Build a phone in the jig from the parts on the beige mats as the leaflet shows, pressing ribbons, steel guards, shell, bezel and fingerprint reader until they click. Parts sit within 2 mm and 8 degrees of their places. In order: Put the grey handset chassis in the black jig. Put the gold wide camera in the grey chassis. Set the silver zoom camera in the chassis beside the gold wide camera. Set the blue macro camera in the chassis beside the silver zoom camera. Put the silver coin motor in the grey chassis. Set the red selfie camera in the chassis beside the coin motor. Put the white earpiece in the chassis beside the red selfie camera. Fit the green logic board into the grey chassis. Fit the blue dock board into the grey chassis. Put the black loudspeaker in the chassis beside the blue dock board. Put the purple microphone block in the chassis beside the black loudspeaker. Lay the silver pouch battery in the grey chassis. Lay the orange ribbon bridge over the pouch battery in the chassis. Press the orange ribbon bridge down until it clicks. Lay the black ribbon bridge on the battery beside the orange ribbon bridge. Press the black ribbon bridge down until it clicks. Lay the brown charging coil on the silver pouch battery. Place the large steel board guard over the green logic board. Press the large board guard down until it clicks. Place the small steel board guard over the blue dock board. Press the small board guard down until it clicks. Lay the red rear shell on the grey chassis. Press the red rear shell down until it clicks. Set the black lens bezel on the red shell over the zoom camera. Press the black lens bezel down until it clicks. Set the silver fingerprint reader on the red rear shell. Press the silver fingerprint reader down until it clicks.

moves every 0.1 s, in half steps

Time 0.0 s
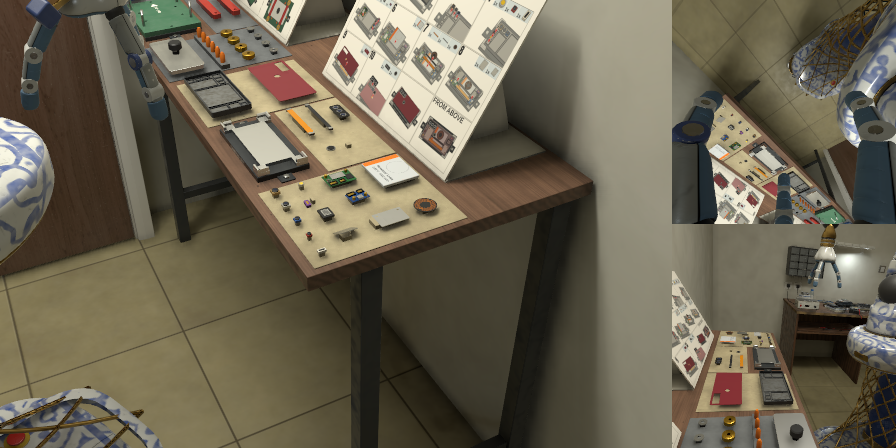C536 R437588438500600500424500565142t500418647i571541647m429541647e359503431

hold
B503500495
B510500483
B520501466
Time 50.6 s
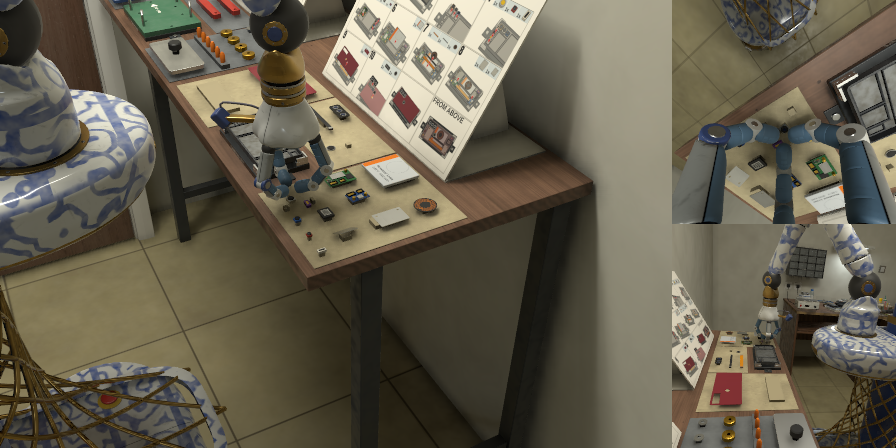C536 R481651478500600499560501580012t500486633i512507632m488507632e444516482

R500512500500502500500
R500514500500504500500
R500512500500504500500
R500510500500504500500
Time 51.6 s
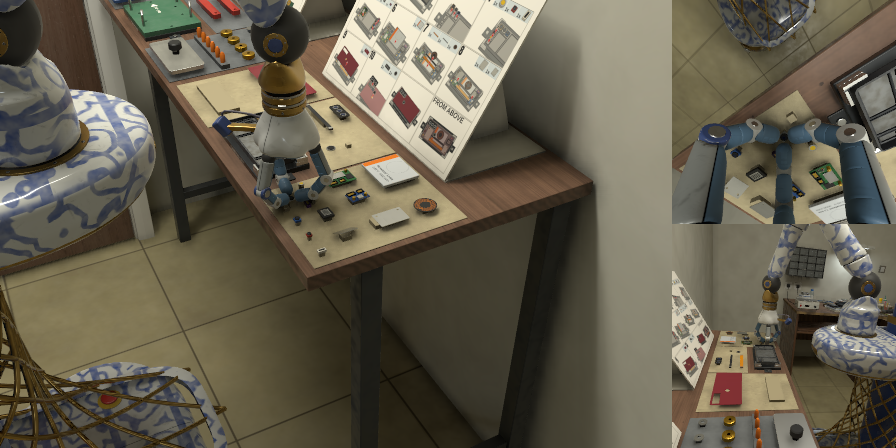C536 R481654478500600499563501578011t500487633i511506633m488507633e447518482

Rt500505500i496498500m504498500
Rt500505500i496498500m504497500
Rt500505500i496498500m504497500
Rt500502498i497498498m503498498
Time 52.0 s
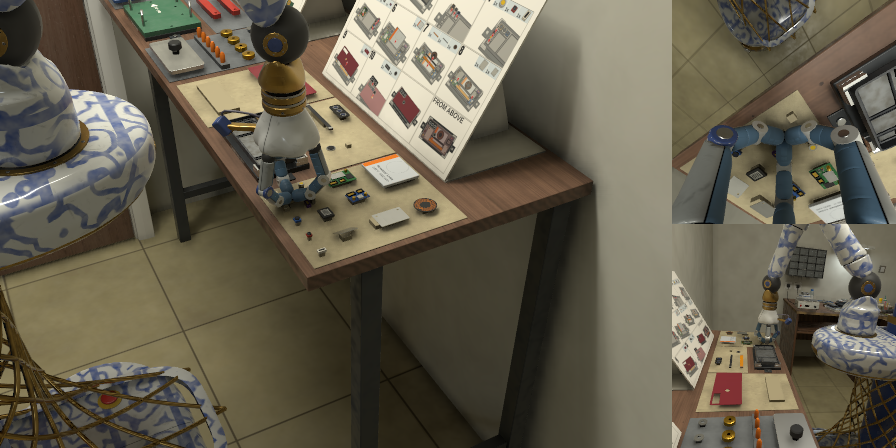C536 R481654478500600499563501578003t500491634i508505634m491505634e446518482

Rt500504495i493496493m507496493
Rt500507493i489494490m511494490
Rt500508493i489494490m511494490
Rt500508494i489494491
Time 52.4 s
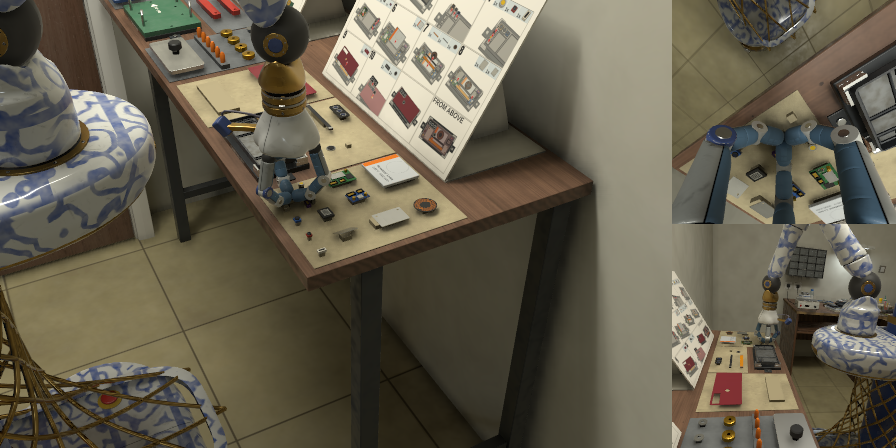C536 R481654478500600499563501578003t500491633i508505633m491505633e447518482

hold
hold
R500492500500502500500
R499482502500504500500
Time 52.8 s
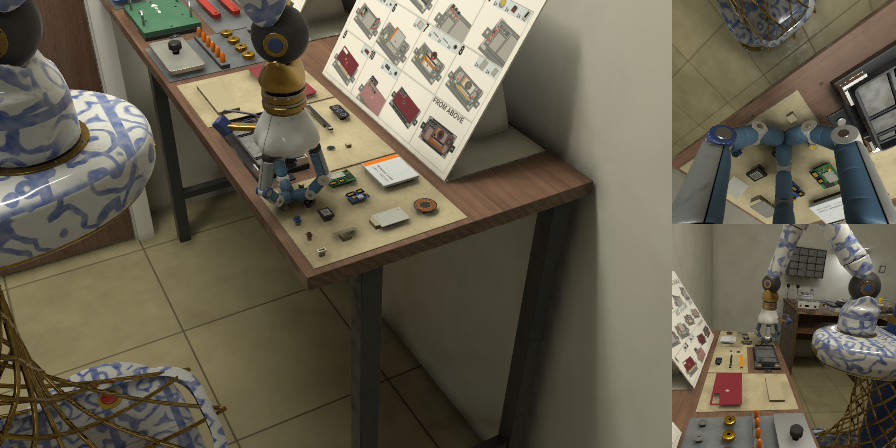C536 R481654478500600499563501578003t500491633i508505633m491505633e446517482

R496472514500506500500
R493470527500506500500e468482524
R488474545500506500500e469484532
R483480562500506500500e471488538
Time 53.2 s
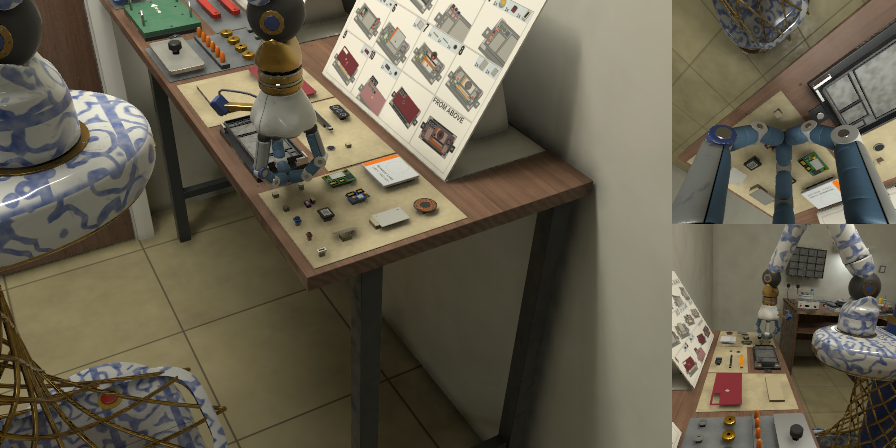C536 R479648483500600499566501575003t500491633i508505633m491505633e440514486

R480488578500508500500e473492543
R476492592500508500500e473498549
R474496602502506501500e473502554
R473498606502506501500e474504552
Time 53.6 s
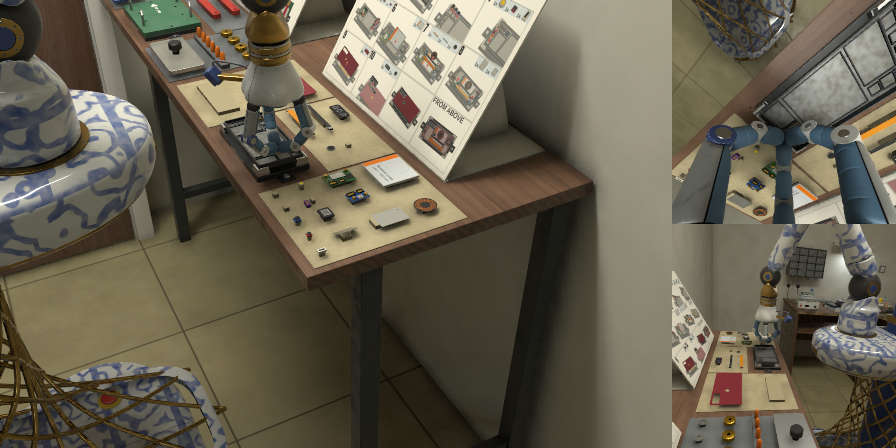C536 R475646502500600499570501571003t500491633i508505633m491505633e434513497

R474500604500506500500
R475502596500506500500
R478502582502506501500
R484504565502506501500
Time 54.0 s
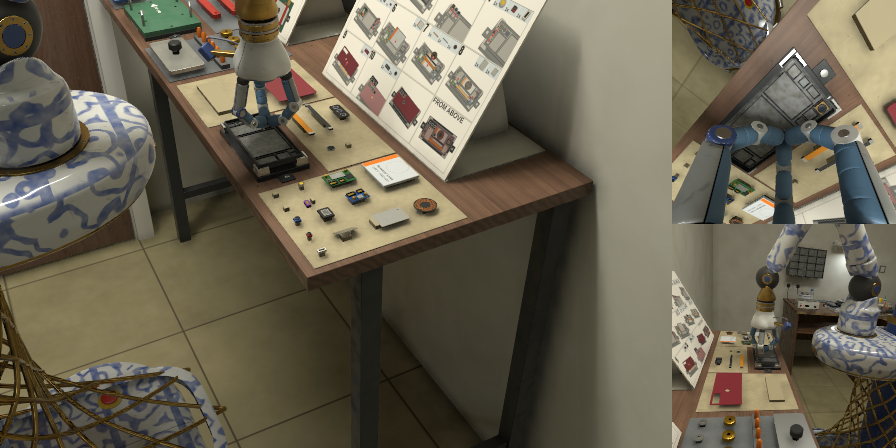C536 R470647522500600498573501568003t500491633i508505633m491505633e429515507

R490504545503506499500
R493508527
R496506514502502501500
hold
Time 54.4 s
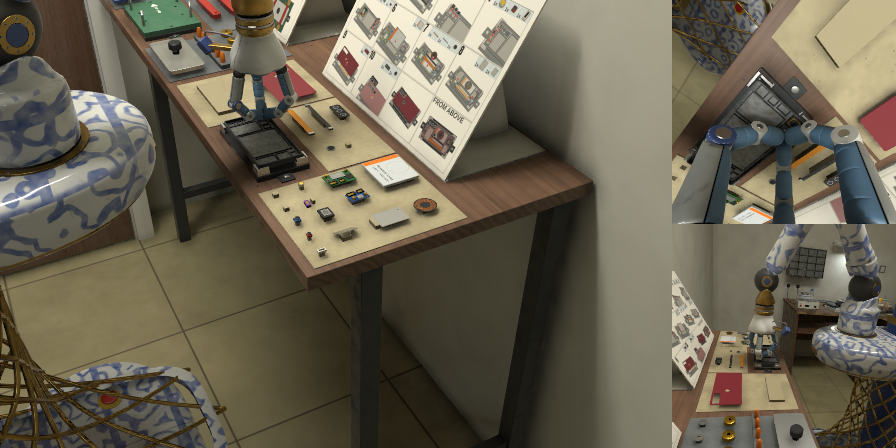C536 R468648529500600499575500566003t500491633i508505633m491505633e429516511

hold
hold
hold
R500504500
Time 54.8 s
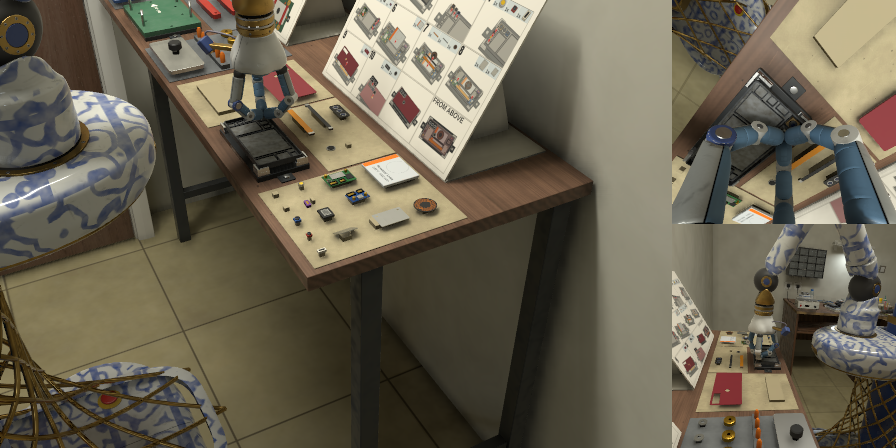C536 R468648529500600499575500566003t500491633i508505633m491505633e429516510

R501508498
R501508498
R500506500
hold
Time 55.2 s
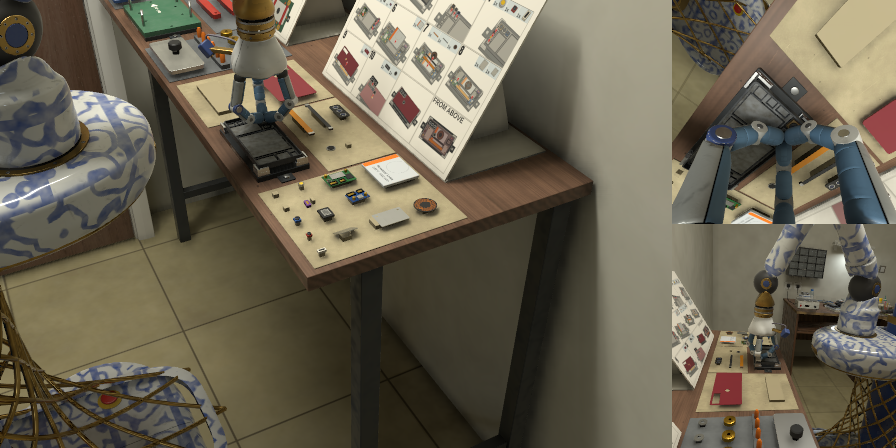C536 R468649529500600499576500566003t500491633i508505633m491505633e430517511

hold
hold
R498498499
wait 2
R500502500
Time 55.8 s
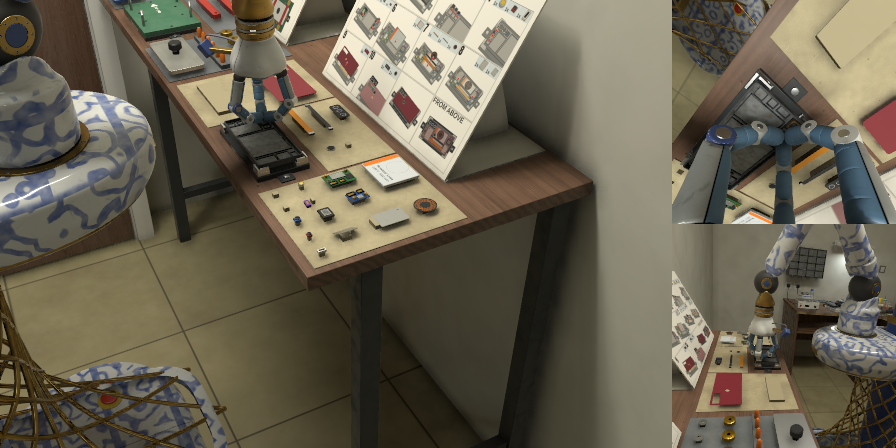C536 R468649529500600499575500566003t500491633i508505633m491505633e430517511

hold
hold
hold
Rt500504498i494497496m506497496
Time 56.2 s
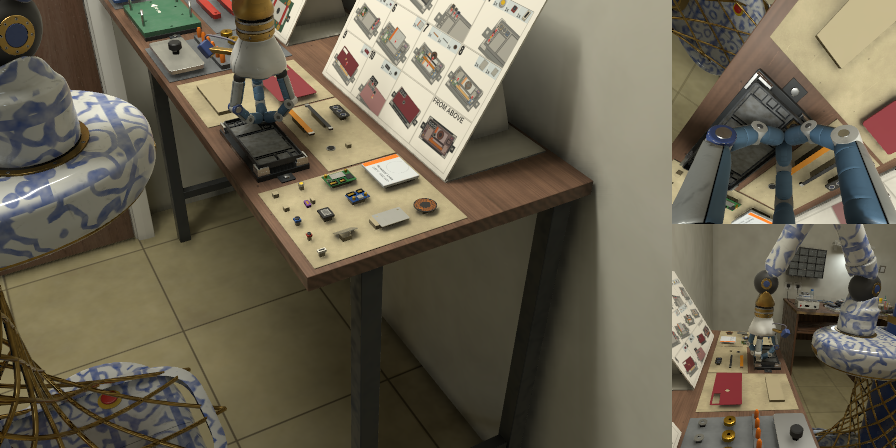C536 R468649529500600499575500566003t500491633i508505633m491505633e430517511

Rt500500501i499500500m501500500
Rt500499500i501500500m499500500
Rt500498500i502501500m498501500
Rt500498499
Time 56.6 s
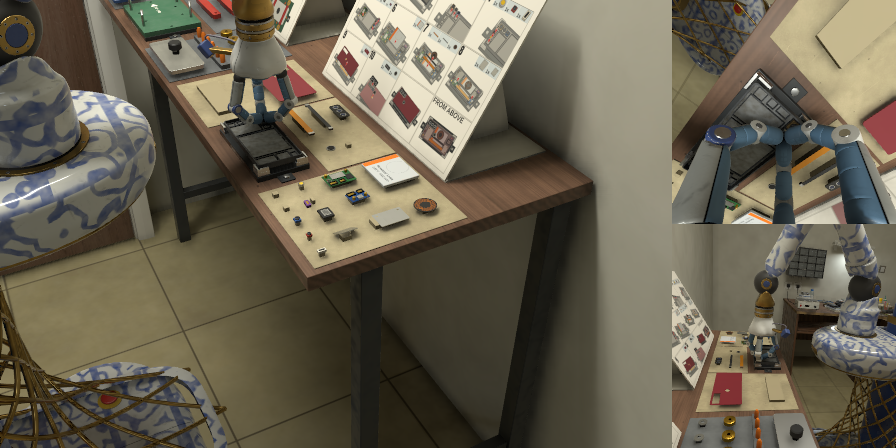C536 R468650529500600499575500566005t500489633i509505633m491505633e430517511

hold
Rm498501500
hold
R500498500t500495500i505503500m494503500
R500494500t500490500i509505500m491505500
R500492500m493504500
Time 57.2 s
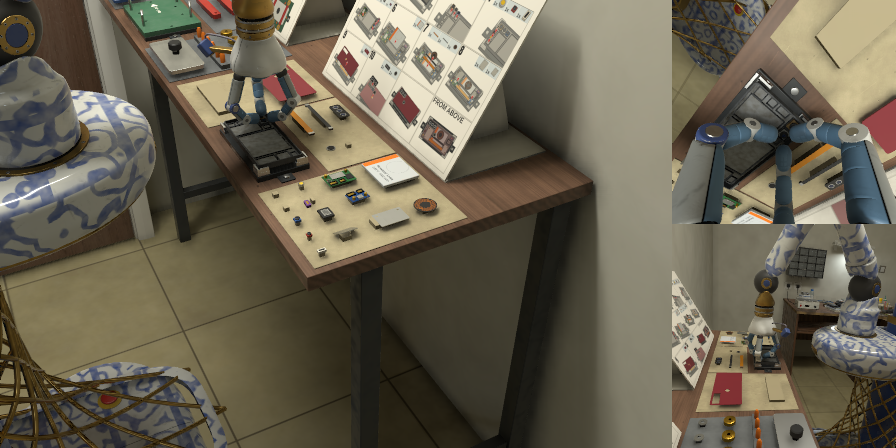C536 R468649529500600499575500566021t500482633i515509633m483509632e429517511

hold
Rm499501500
hold
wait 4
R502492494500492500500
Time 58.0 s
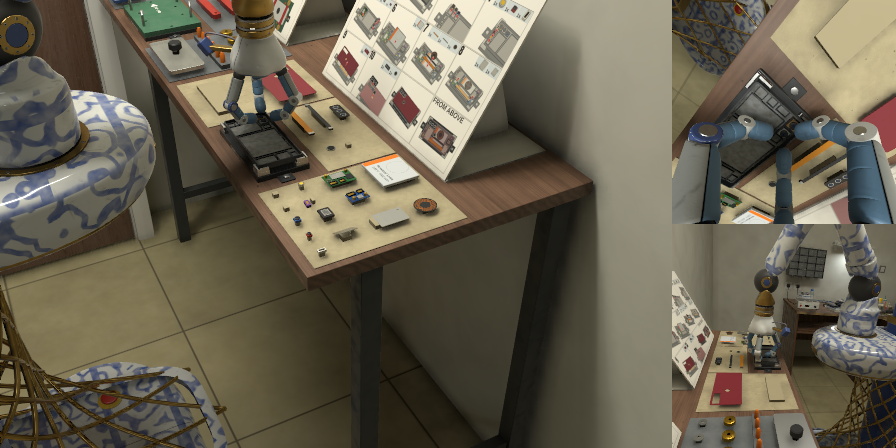C536 R468648529500600499575500566027t500478633i519510633m481511633e429517511

R504484486500482500500
R506482470500474500500
R512486451500468500500t500504500i497499499m502499500
R518490432500466500500t500506500i495497499m504498500
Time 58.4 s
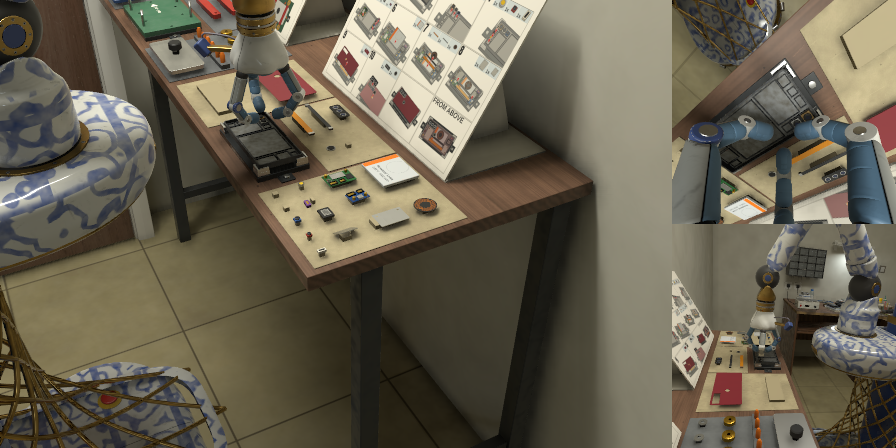C536 R469645523500600500563500578026t500479633i518510633m482510632e430514505

R520494415500466500500m504498500
R523496405498466499500t500504500i496498500m504498500
R525498400497466501500t500499500i499500500m501500500
R525498395497466501500t500501498i497499498m503498498
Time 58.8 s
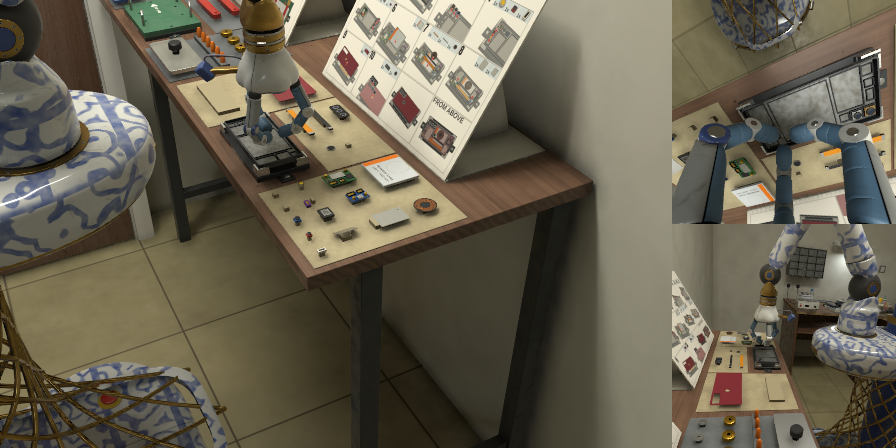C536 R474645504500600499542501591016t500485633i514508632m486508633e434512493

R526500398500466500500t500501500i498499500m502499500
R525500395500466500500t500501499i498499499m502499499
R526502398498466499500t500503499i497498498m504498498
R524502402498466499500t500501501i500500501m501499501
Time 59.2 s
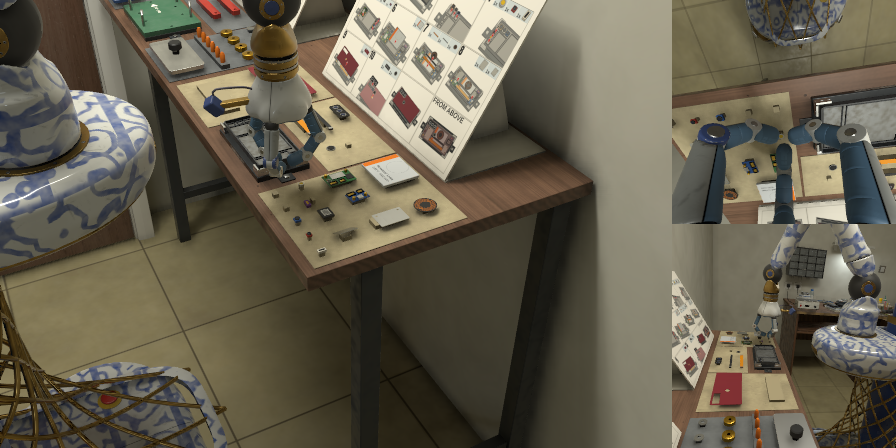C536 R479645482500600500518500598011t500486631i511507631m488507631e438512480

R524504408498464499500t500501500i499499500m501499500
R517508423498464499500t500500501i501501502m499500502
R515512439498466499500i501500501e518512468
R509516463500472500500
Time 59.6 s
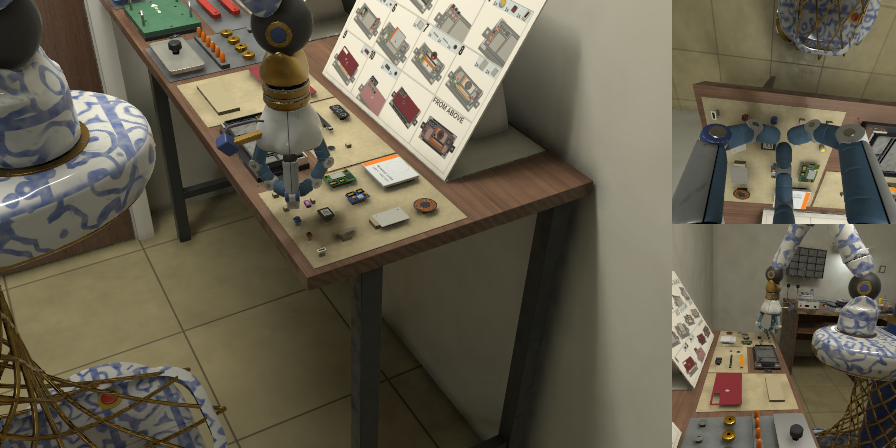C536 R483646466500600500492500600010t500487632i511507632m489506633e441514470

R505520483500478500500
R502514494498488499500
R500504500
hold
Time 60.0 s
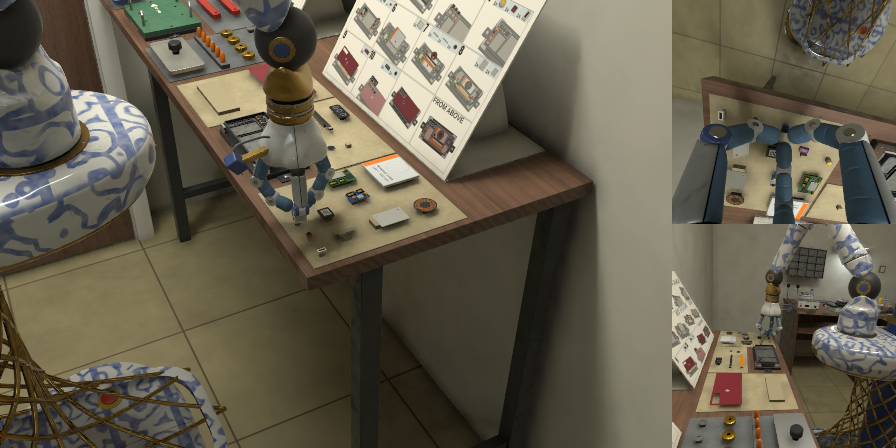C536 R484649463500600499482501598011t500487632i512506632m488506633e444515468

R500498500500500500500
hold
R500500500
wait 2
R500504500
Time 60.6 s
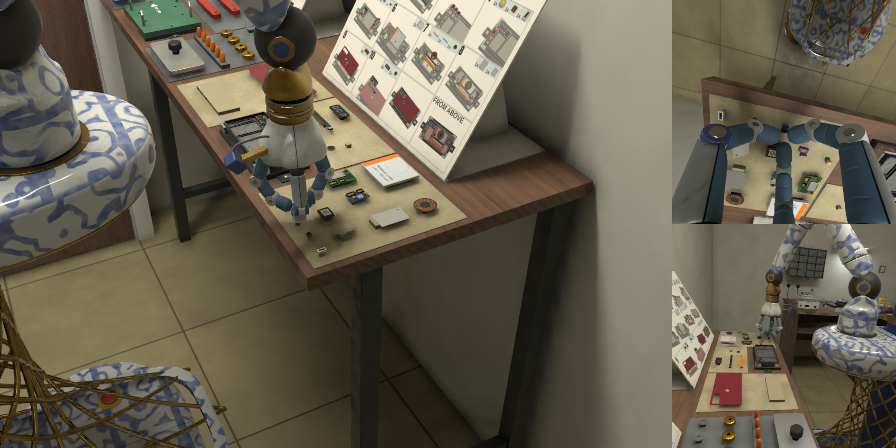C536 R484649463500600499482501598011t500487632i512506632m488506633e444515468

R499510502
R499514502500498500500
R500512500
R500510500500498500500
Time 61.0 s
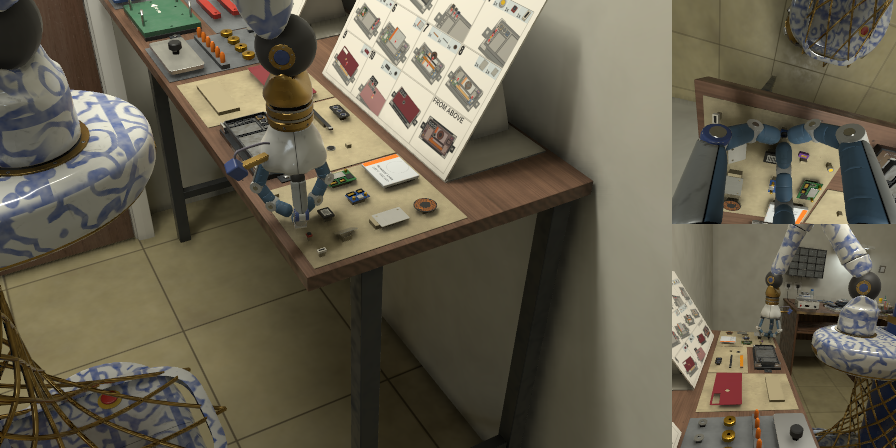C536 R484652463500600499481501598011t500487632i512506632m488506633e446517468

R500508500
hold
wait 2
Rt500505500i496498500m505497499
hold
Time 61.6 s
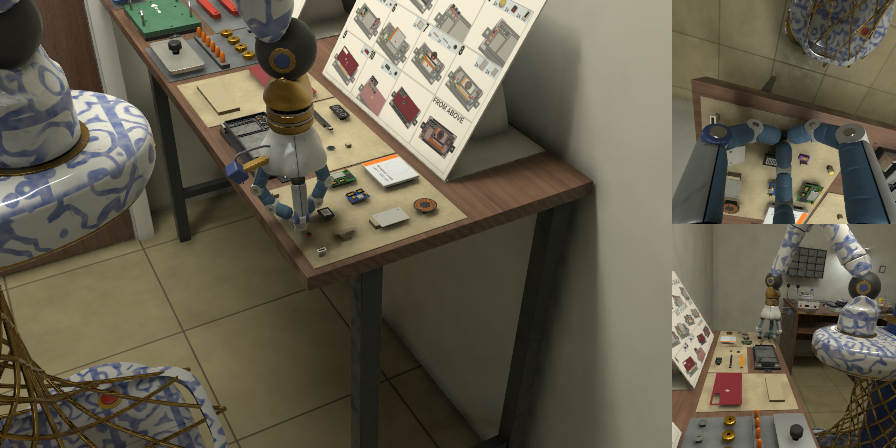C536 R484653463500600499481501598009t500488632i511506633m489506633e447517468

Rt500505500i496498500m505497500
Rt500505500i496498500m504498500
Rt500501500i499500500m501500500
Rt500503497i495497496m504497496
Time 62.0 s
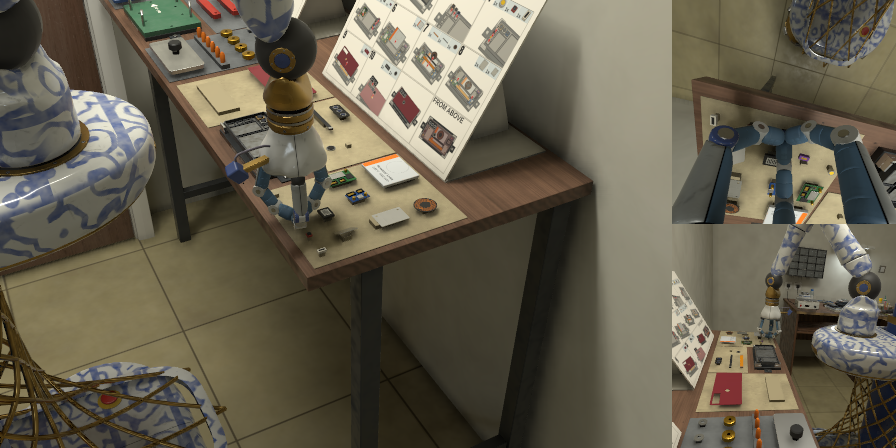C536 R484652463500600499481501598001t500492634i508505634m493504634e446517468

Rt500505495i491495492m508495492
Rt500508493i489493490m511494490
Rt500508494i489494491m511494491
R500494500
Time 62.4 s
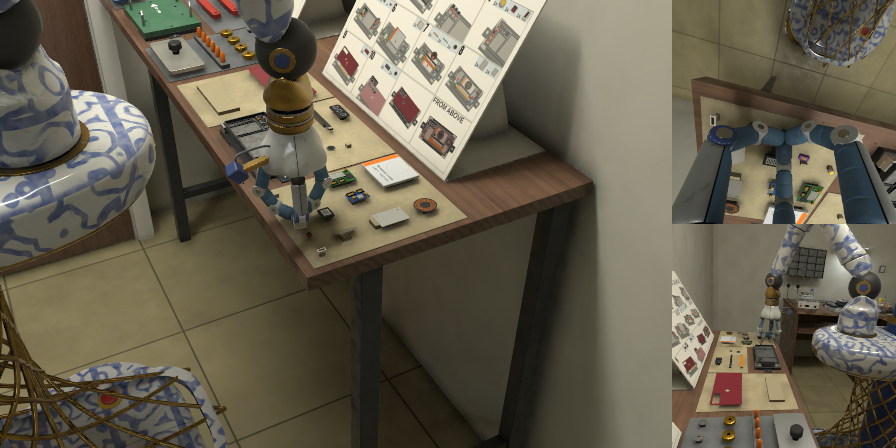C536 R484653463500600499481501598001t500492633i508505633m493504633e446517468

R499486502
R498480510
R495476522
R492478540
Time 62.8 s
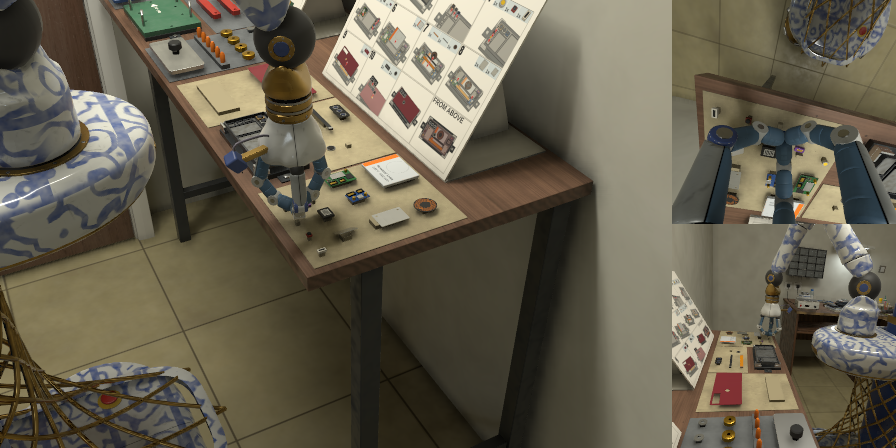C536 R483650465500600499481501598001t500492633i508505633m493504633e443515469

R487482555
R482488573
R480494585
R477496597i489493490
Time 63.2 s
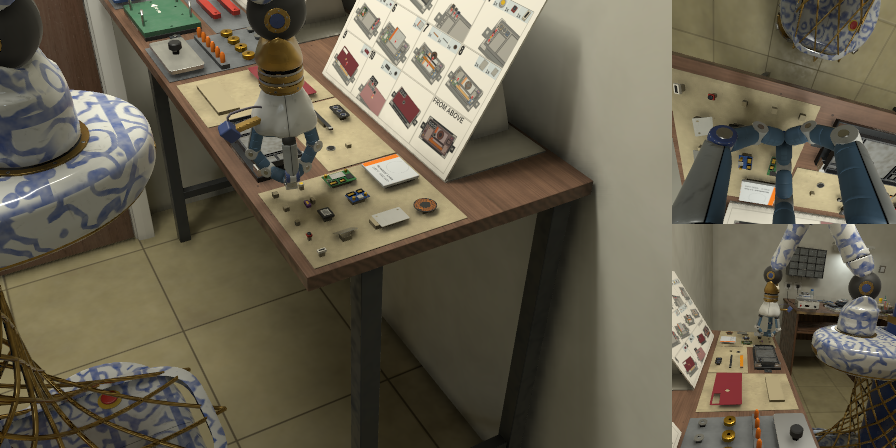C536 R480646480500600499481501598001t500492633i508505633m493504633e440513477

R476498603
R477500607
R476500609
R476500603
